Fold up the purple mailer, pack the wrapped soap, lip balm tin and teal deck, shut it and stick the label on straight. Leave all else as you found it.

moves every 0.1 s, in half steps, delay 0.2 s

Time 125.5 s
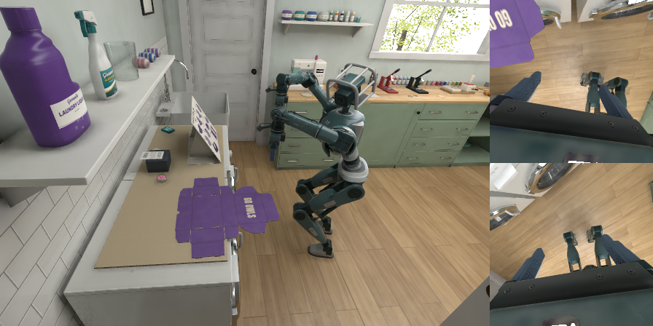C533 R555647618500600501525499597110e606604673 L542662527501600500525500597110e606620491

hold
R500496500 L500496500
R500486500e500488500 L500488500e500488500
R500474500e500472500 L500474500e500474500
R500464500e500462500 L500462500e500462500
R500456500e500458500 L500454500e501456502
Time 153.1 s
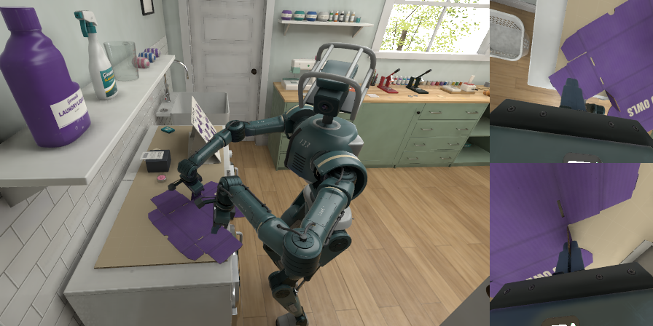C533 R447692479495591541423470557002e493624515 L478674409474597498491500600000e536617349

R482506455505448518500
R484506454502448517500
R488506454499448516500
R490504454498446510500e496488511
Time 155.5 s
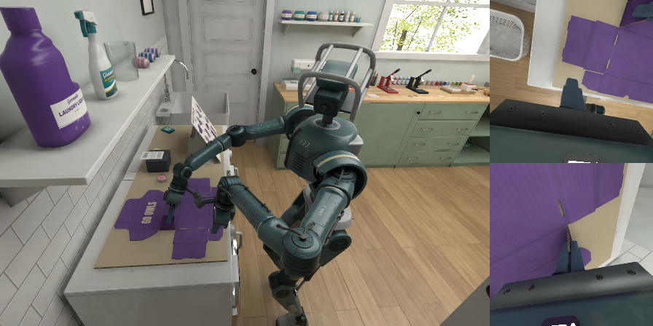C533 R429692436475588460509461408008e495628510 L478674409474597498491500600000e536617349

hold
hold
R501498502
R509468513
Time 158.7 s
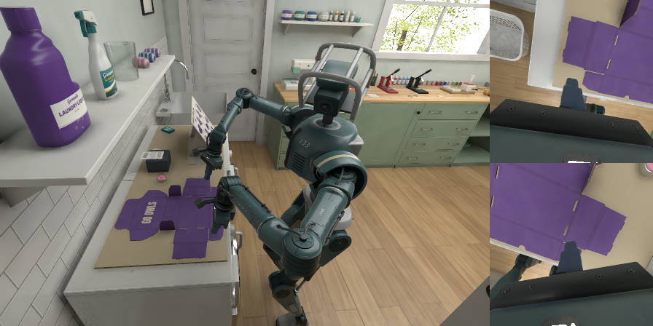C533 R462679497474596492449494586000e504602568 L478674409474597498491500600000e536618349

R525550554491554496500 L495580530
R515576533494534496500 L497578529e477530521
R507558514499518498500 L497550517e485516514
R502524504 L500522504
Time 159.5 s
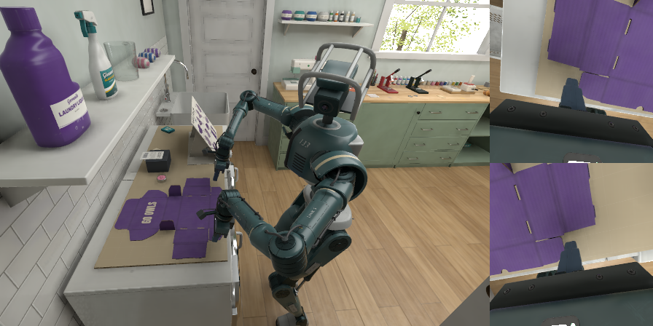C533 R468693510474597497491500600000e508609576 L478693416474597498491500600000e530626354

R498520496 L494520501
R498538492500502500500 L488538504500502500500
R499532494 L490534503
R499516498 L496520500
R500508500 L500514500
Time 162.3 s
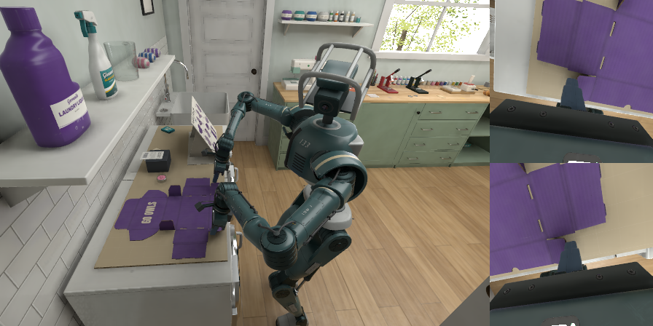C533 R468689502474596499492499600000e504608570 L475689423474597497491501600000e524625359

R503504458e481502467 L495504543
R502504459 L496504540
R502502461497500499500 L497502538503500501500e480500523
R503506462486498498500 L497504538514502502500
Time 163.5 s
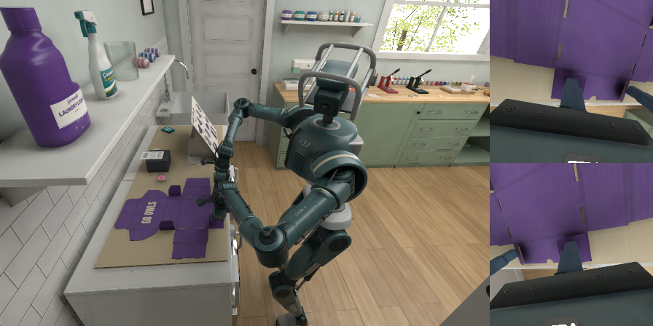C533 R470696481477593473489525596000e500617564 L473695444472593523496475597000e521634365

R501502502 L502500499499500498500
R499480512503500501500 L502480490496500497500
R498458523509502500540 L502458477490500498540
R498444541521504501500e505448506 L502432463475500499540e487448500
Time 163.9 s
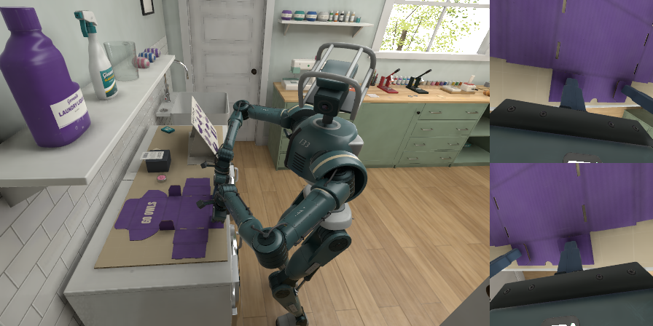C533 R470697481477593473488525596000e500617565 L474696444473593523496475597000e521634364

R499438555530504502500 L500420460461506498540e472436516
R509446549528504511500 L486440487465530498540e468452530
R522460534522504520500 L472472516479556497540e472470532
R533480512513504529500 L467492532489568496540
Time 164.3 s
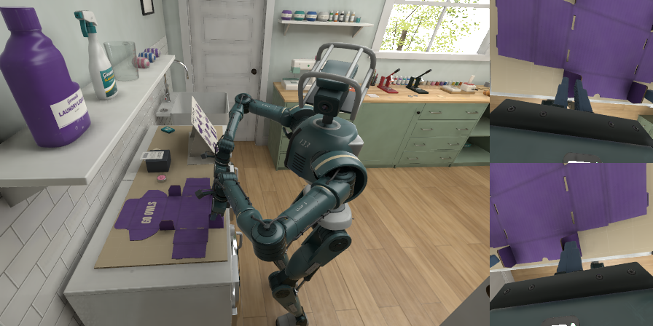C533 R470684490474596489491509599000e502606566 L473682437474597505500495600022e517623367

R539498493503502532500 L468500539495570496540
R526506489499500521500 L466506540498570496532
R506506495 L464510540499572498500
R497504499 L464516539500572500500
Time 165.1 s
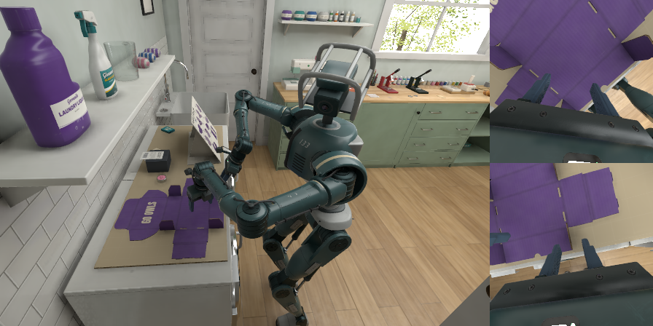C533 R477681492453588496492500600040e501605564 L458685453490598519588499548076e507626384

L473566523504546503500
L486558512502526504500
L497540504
L500520500
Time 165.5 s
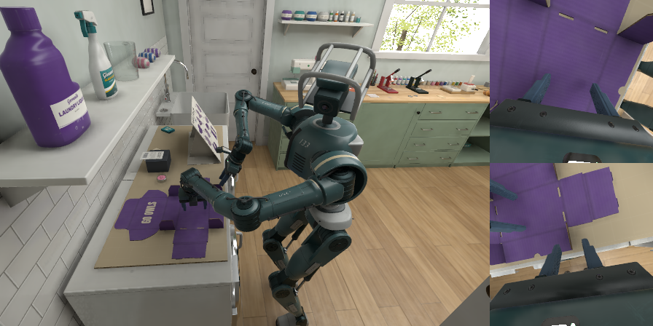C533 R477681492453588496492500600040e501605564 L451697459499597525600499509076e505633393

hold
hold
hold
L499514498500500500500
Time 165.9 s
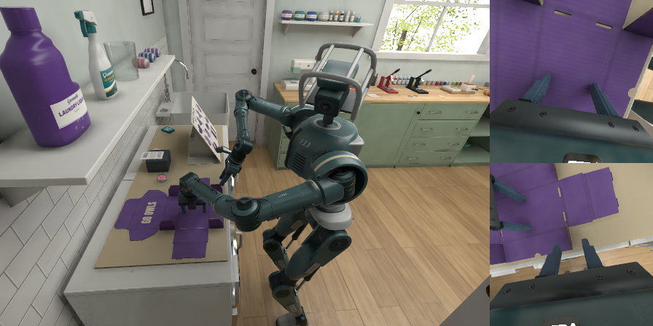C533 R477681492453588496492500600040e501605564 L451699459498597526600500508076e505634394

hold
hold
R496502500
hold
hold
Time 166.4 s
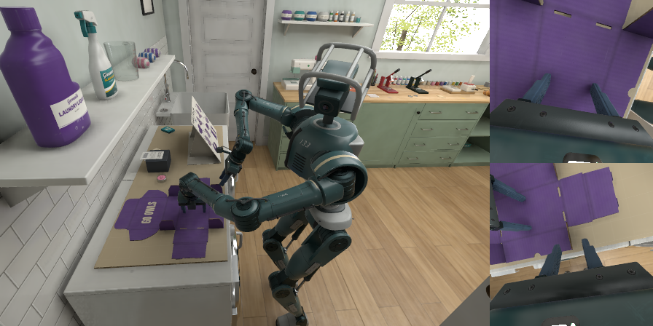C533 R477681492453588496492500600040e501605564 L451699459498596526600500508076e505634394

hold
R483530497500500500490
R470556493500500500476
R471552492
R481534494500500500469e492512488
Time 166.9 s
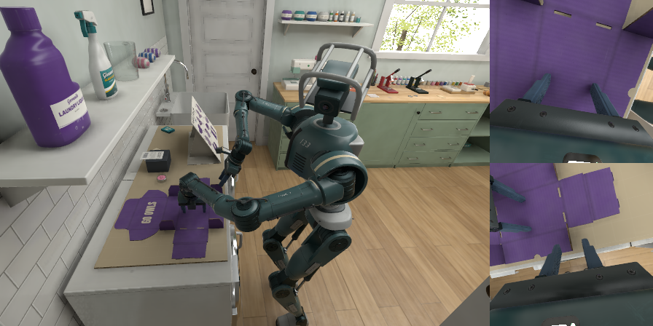C533 R475686491453588496492500600035e500609563 L451699459498596526600500508076e505634394

R491516496
R495504496
hold
hold
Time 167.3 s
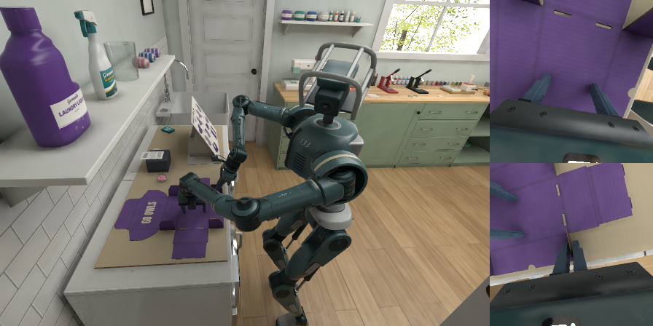C533 R471692490453588496492500600003e498611560 L451699459498596526600500508076e505633394

hold
R493498504503500483500
R487494502504500469500
R486494503504502464500
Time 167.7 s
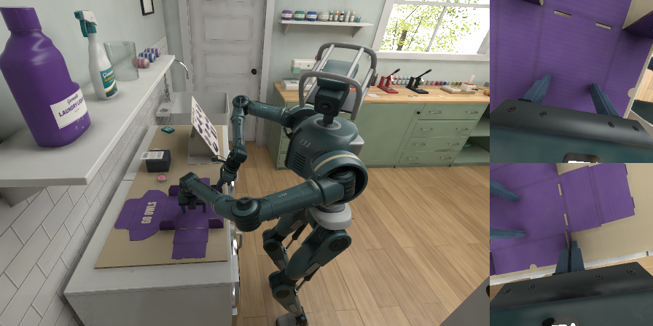C533 R471691489458590496491501600002e499610560 L451699459498596526600500508076e505634394

R485496501505502466500
R480496501505500466500
R476498501502500465500
R469500500502502465500
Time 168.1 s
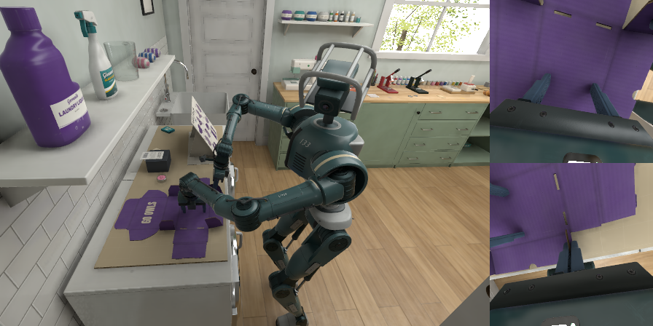C533 R468690489484599499491500600002e497608558 L451699459498596526600500508076e505634394

R462504499503502467500 L502516499
R456510498503500471500
R453516497503502474500
R456522498503502479500
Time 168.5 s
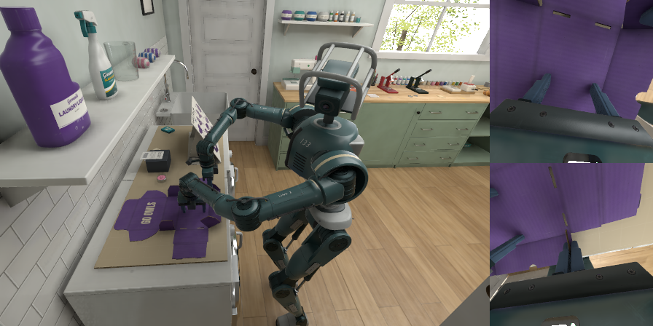C533 R463689489513599501491500600003e494613550 L451699459498596526600500508075e505634394

R459528498502500481500
R463536498502500486500
R468540498501500488500
R475542499500500491500
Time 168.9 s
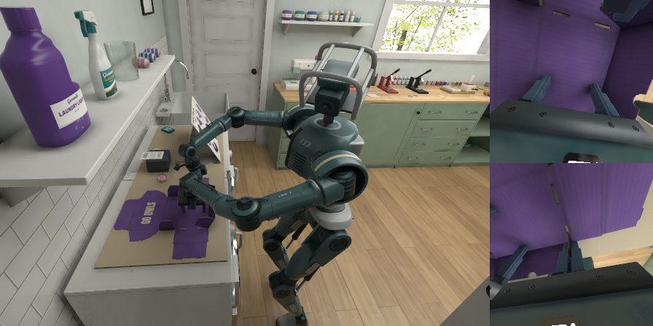C533 R456692488532595503492500600003e492620536 L451699459498596527600500508075e505634394

R482540500499500494523
hold
R496520500496498502500
hold
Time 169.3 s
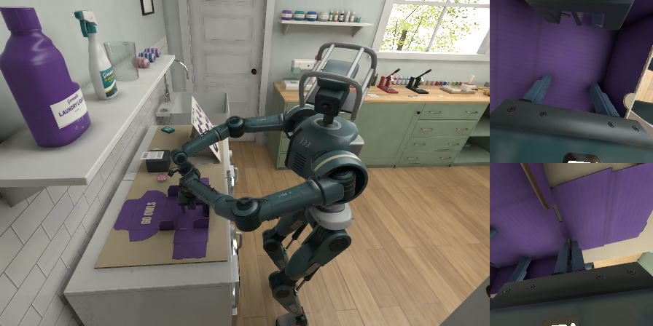C533 R453698488538592504492499600014e492626527 L451699459498596527600500508075e505634394

hold
hold
R498498501501500502514
R499490503501500515500e498472541
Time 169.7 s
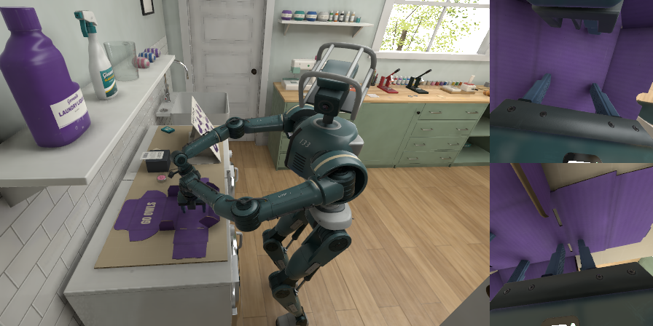C533 R453698488537593503492501600026e492626528 L451699459498596526600500508076e505634394

R498482505498500530500e500450574
R481480503496500536500
R454484499497502533500
R421490495497502533500
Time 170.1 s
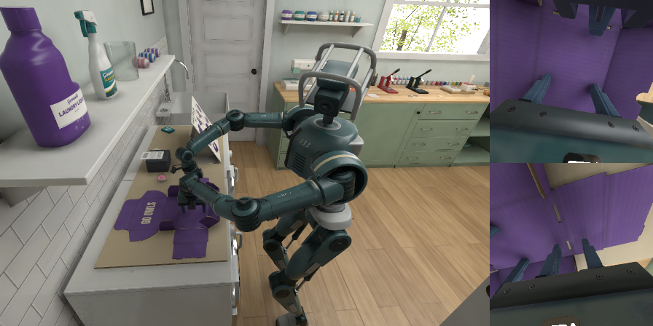C533 R451695489518598502492500600040e492618539 L451699459498596526600500508076e505633394

R395492493496500536484
R388494492496500536500
R394494491498500535475e494508454
R433498491499500521500e500504464
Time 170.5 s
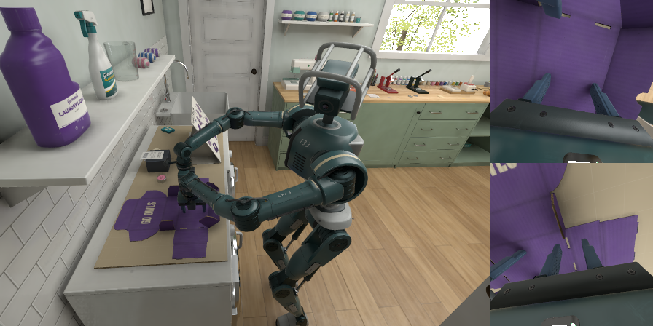C533 R430692488492600499492501600030e492618534 L451699459498596526600500508076e505633394

R476500492499500507479 Le500500500
R495500496
R498502496
hold
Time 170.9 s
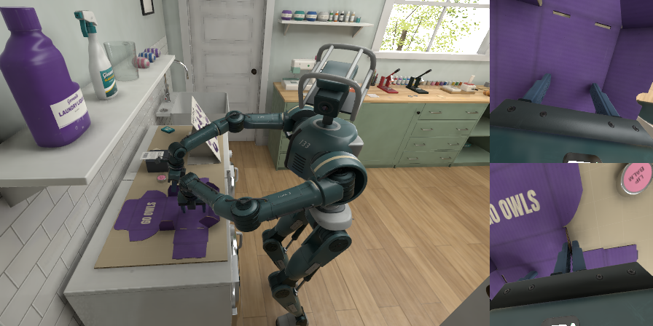C533 R422692485483598497491501600003e491619529 L451699459498596527600500508076e505633394

hold
hold
R502498504501502515506
R505494504501502529500
R507494505498502532500
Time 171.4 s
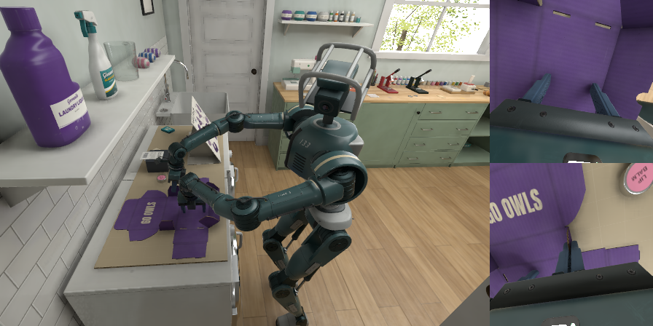C533 R423691485478598498491500600003e491617532 L451699459498596527600500508076e505633394

R512494505498502532500
R516494505498502532500
R522496504498502530500
R529500503497502521500
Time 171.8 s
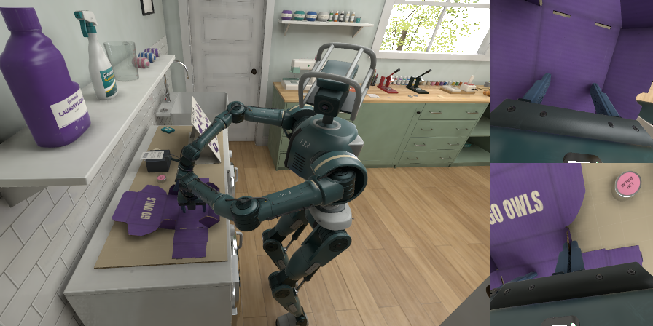C533 R425690486454589496491500600003e493610543 L451699459498596527600500508076e505633394

R535504502498500510500
R540510500
R542518499
R545526500502498495506
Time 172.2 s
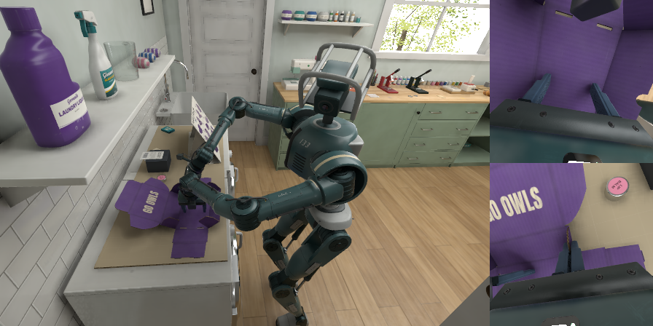C533 R430689487442582496493500600003e494608548 L451699460499596527600500507076e505633394

R542532499
R540538500500498491500e500510504
R534540501500498491500e499506498 L497508495
Re499508498 L499476494
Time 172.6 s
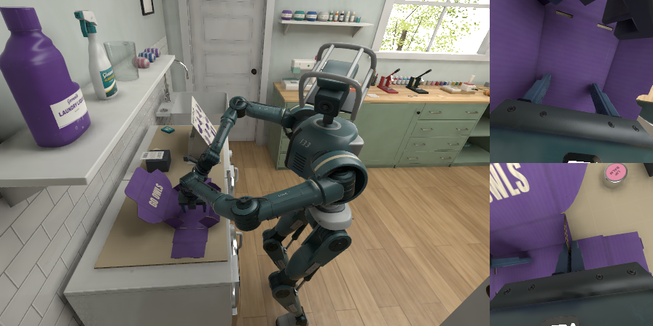C533 R437692487442581496492500600003e495609550 L451699460498596527600500507076e505633394

L499438494
R506512499 L503414492495498503500
R506512499500500496500 L509418482490500503500
L515436463482500505500
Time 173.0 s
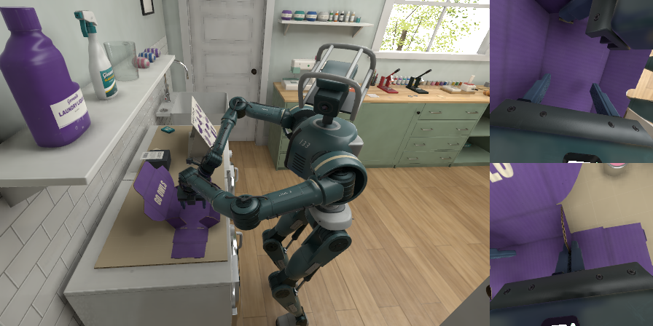C533 R439694487444583495492500600003e495609550 L451688458497597525600501508076e505627391

L522456446474498506500
L529468438471498510500
L531472433473498514500e517462453
L538482429481498516500e528470441
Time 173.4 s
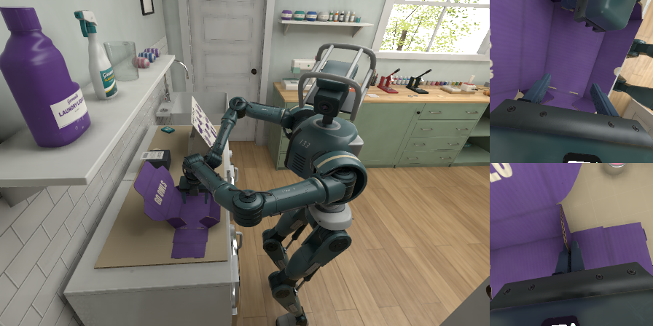C533 R439695487444583495492500600003e495609550 L456676448492599508599508508076e507618384

L540494433491500518500e540482428
L527504457496500513500e529494452
L512504483499500507500e512504480
Le503504496
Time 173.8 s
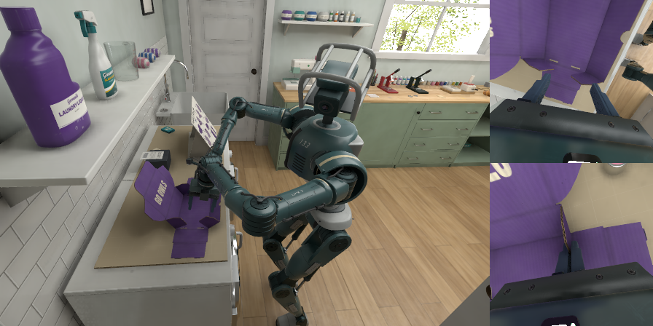C533 R439695487444583496492500600003e495609550 L464674434479598498597521508076e514614371

hold
hold
hold
R504510498501500497490 L490516503500500500520
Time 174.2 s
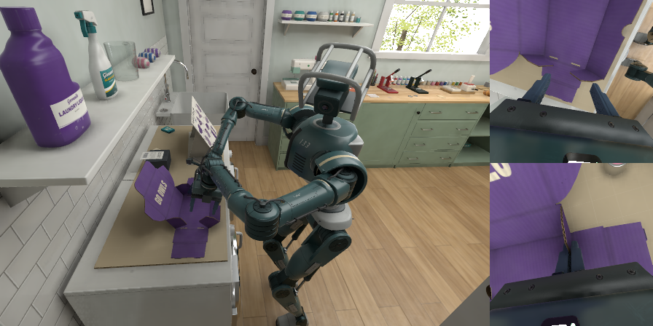C533 R439695487445583496492500600003e495609550 L464674434478598499597522508076e514614370

L479530504500502500500
L483532502
L492528502
L484518499
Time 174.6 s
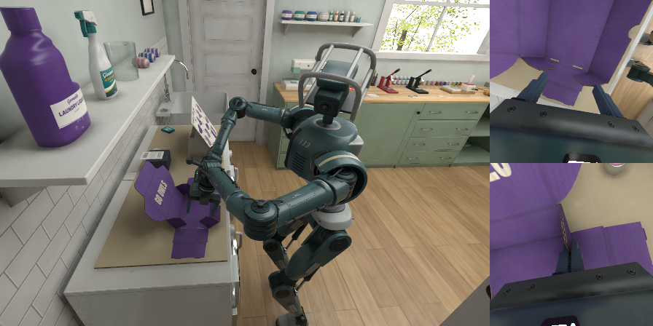C533 R439695487445583496492500600002e495609549 L461679435478598499597522507096e513617372

L470512499
L462514497
L461516498
L460522496
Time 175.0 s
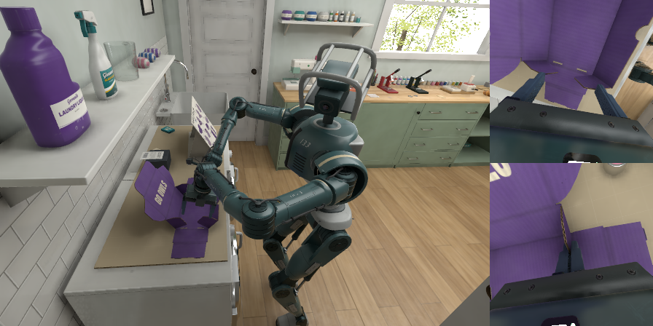C533 R439695487445583496492500600002e494609549 L456679435479598499598521507096e511618375

L462526497498500501500
L477532498499500485500
R504510498498498496526 L491536500501500470500
L498530501503500479500
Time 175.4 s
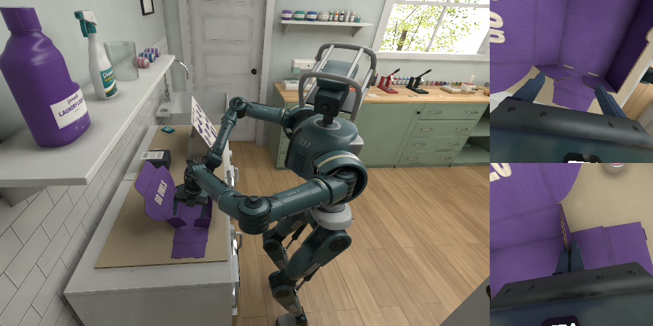C533 R439695487444583496492500600002e494609549 L449681434485599499599515507095e508619380

R504510498501500497500
hold
hold
hold
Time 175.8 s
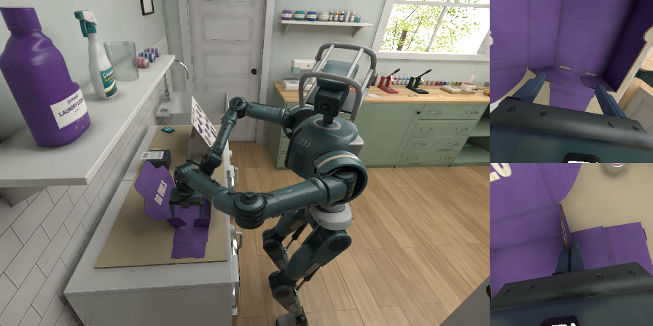C533 R440695487445583496492500600006e495609549 L449683434495600500600505507096e507620384

hold
hold
R503494501499500498512 L504518500500500500488
R517466507500500491500 L509520500
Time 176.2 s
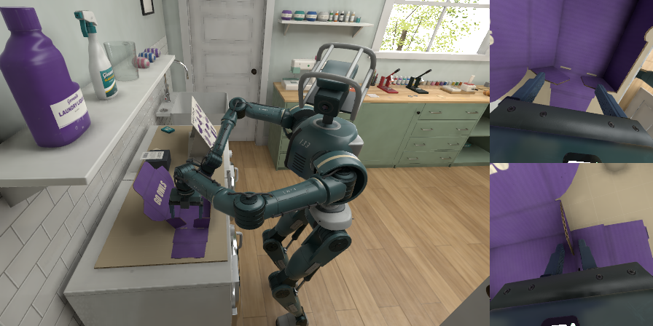C533 R440696487445584496492500600028e494610549 L448683434494600500600506507096e507620384

R531436513502500481500 L513522500499500503478
R536426522502502477500 L515522499
R531434534502502472500e523452536 L515522499500500496484
R512456559502500470500e524472544 L515524499501500493500
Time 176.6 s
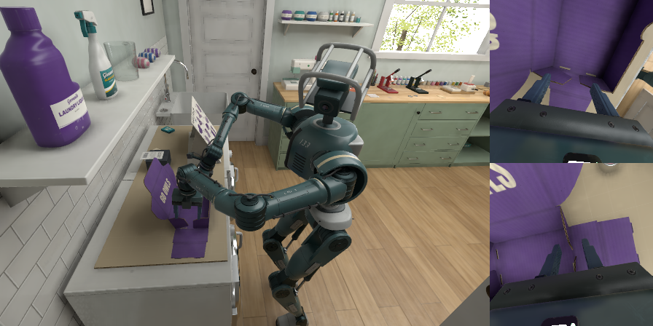C533 R446684490455589497493500600040e497602555 L450683435492600499599508507072e507621382

R496478581502500468473e524492546 L513524500500500491486
R489490589502500468500 L513524500499500489500
R487492590502498470500 L513524500501500488500
R490508586503498476500
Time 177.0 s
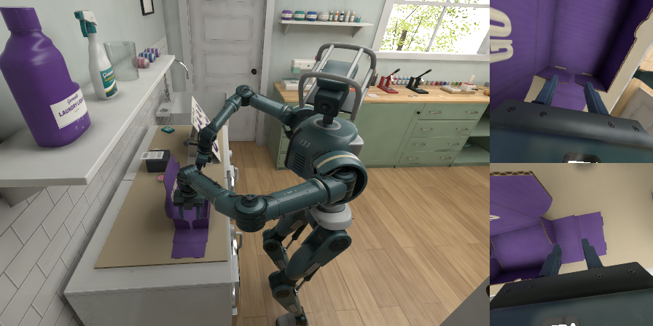C533 R446677507477597498493501600031e502599564 L452685435497600500600503507049e507621383

R491526583503500483500
R492544578
R492550569501500497500e513522525
R496538540
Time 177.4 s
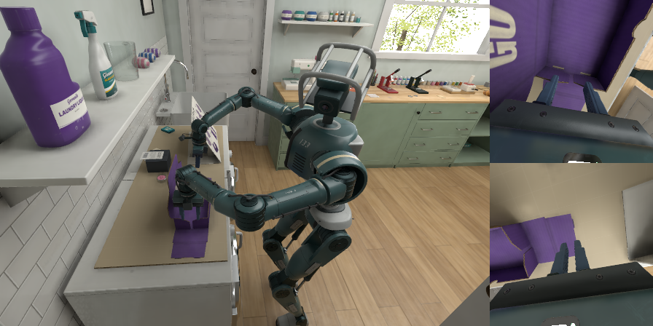C533 R445682525491600499493500600013e505604571 L452685435499600500600501507049e507622383

R497518513
R497506499
hold
hold
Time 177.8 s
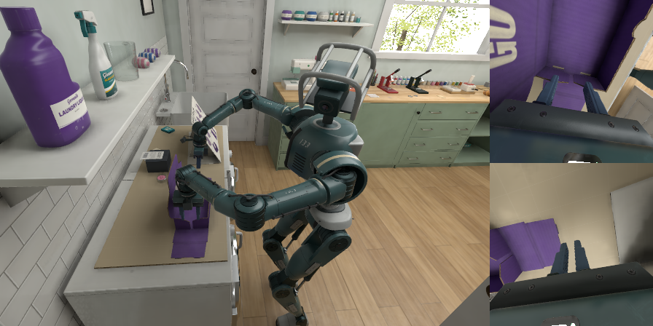C533 R444687530491600499493500600013e506606573 L452685435499600500600501507049e507622383

hold
R499540494
R499574489500498500500
R500564491
R499534494
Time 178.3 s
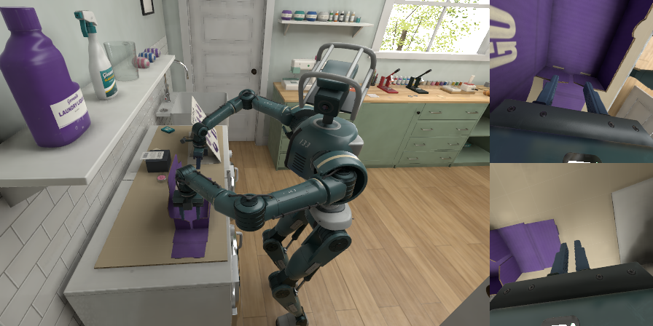C533 R445693530492600499492500600013e505610571 L452685435499600500600501507049e507622383

R498514492
R499506489
R500502487e496494493
R502502486e492494488
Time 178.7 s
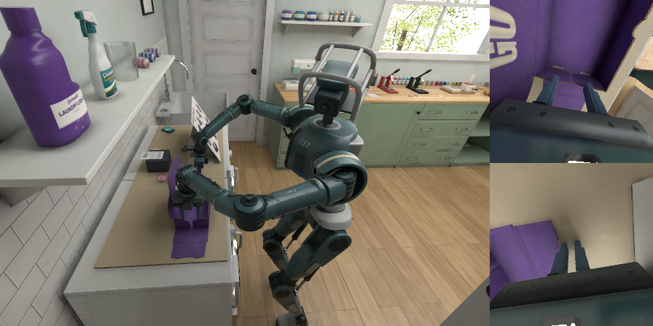C533 R445700528491600499492500600013e503612570 L452685435499600500600501507049e507622383

R499502489
R500500491497500499500
R500486491493500499500
R500472487487500500500
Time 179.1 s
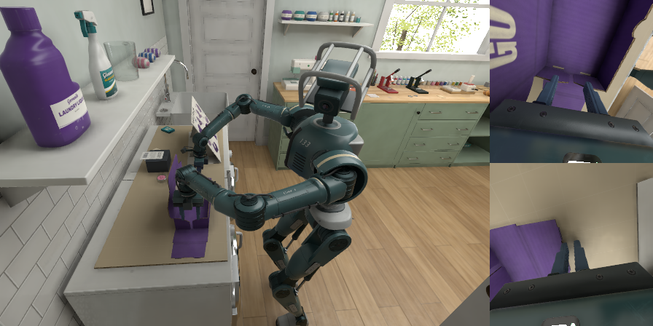C533 R445700527491600500492499600012e503611569 L452685435499600500600501507049e507621384

R500464482481498498500
R500466478481498498500
R502470472481500498500
R502472468479500499500
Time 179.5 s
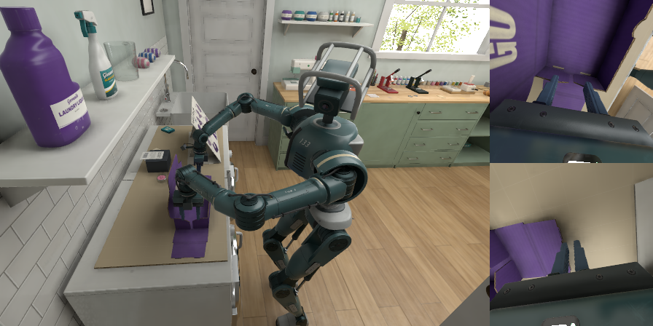C533 R445694525492599491492509599012e505610572 L452685435499600500600501507049e507621384

R502478465479498497500
R503486462479498497500
R504502455480500497500
R503518449481500498500
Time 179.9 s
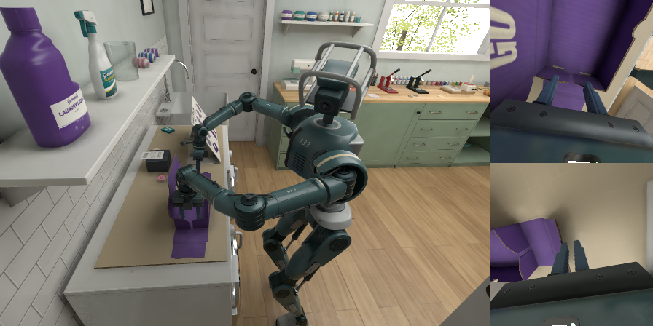C533 R445688520493597477492523597012e507611575 L452685435499600500600501507049e507621384

R502536461483500497500
R500538482486500498500e496522497
R499540494491500500500 Le498502501
R499534494
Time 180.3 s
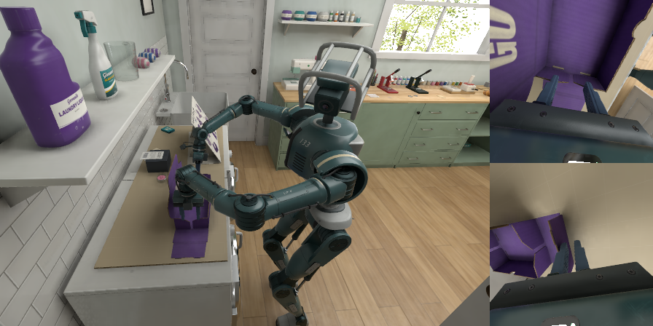C533 R446692512494593464493535593013e506616574 L452685435499600500600501507049e507622383

R500514491
R501494488
R502476481497500499500
R503468474493498499508
